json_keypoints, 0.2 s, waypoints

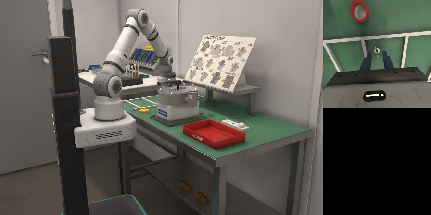R 505 292 47, 0 0 -100, -99 -14 0, 31. Base. Camera -307 -1525 529, 38 89 -27, 92 -40 -2
{"arm": {"points": [504.3, 292.2, 166.8, 529.9, 296.0, 47.0, 479.7, 288.7, 46.7]}, "base": [0.0, 0.0, 0.000]}

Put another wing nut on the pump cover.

{"arm": {"points": [504.2, 292.0, 146.8, 529.9, 296.0, 27.0, 479.7, 288.7, 26.7]}, "base": [0.2, 0.0, 0.000]}
